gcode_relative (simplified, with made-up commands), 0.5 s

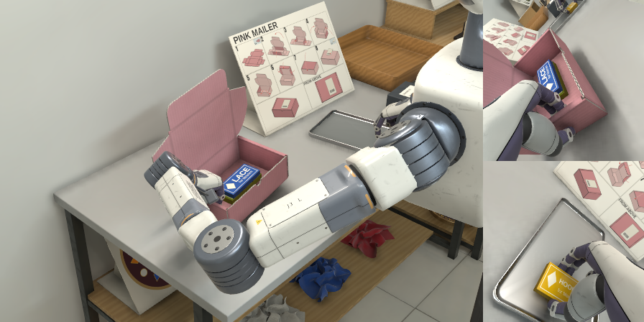R 342 -400 19, 0 0 -100, 100 4 0, 43, tips 16 19 124, 23 77 125, 7 77 125, -10 41 63, -21 39 57. L 539 172 39, 8 -16 -99, 2 99 -15, 5, tips 17 -36 123, 22 -55 123, 6 -56 123, -11 -44 56, -22 -42 51. Base. Camera -240 1121 967, 49 -68 -54, -81 -59 0

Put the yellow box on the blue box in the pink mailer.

T1 G91 G1 X0.4 Y0.2 Z23.6 A0.0 B0.0 C0.0 S28.0
T1 M100 (thumb) -0.2 2.4 -1.1
T1 M100 (index) -0.2 -3.3 -1.0
T1 M100 (middle) -0.3 -2.8 -0.3
T1 M100 (ring) 0.1 0.1 -4.3
T1 M100 (little) 0.0 0.7 -3.5
T2 G91 G1 X0.0 Y0.0 Z0.0 A0.0 B0.0 C0.0 S0.0
